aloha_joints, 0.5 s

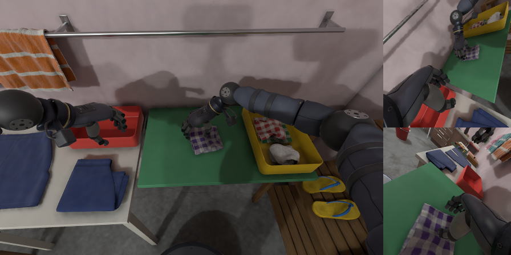R joints 73 24 -90 70 112 -56 -63, 554 -23 856, -1 2 -100, -12 99 2, 54, tips 15 12 124, 21 81 125, 4 82 125, -12 82 122, -27 83 109. L joints 112 79 -116 132 75 -44 22, 438 228 1013, 7 -5 -100, -79 60 -8, 43, tips 15 -18 124, 21 -76 125, 4 -76 125, -13 -76 122, -28 -79 109. Torso joints 711. Base. Head 0 50. Camera 127 0 1418, 64 0 -77, 0 -100 0
[1.951, 1.378, -2.031, 2.312, 1.306, -0.763, 0.389, 0.45, 0.015, -0.018, 0.124, 0.021, -0.076, 0.125, 0.004, -0.076, 0.125, -0.013, -0.076, 0.122, -0.028, -0.079, 0.109, 1.267, 0.414, -1.576, 1.224, 1.951, -0.978, -1.099, 0.56, 0.015, 0.012, 0.124, 0.021, 0.081, 0.125, 0.004, 0.082, 0.125, -0.012, 0.082, 0.122, -0.027, 0.083, 0.109, 0.711, 0.000, 0.000, 0.000, 0.000, 0.874]

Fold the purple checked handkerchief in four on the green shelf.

[1.951, 1.378, -2.031, 2.312, 1.306, -0.763, 0.390, 0.45, 0.015, -0.018, 0.124, 0.021, -0.076, 0.125, 0.004, -0.076, 0.125, -0.013, -0.076, 0.122, -0.028, -0.079, 0.109, 1.256, 0.441, -1.552, 1.208, 1.969, -1.034, -1.198, 0.57, 0.015, 0.012, 0.124, 0.021, 0.082, 0.125, 0.004, 0.082, 0.125, -0.012, 0.082, 0.122, -0.027, 0.083, 0.109, 0.711, 0.000, 0.000, 0.000, 0.002, 0.874]
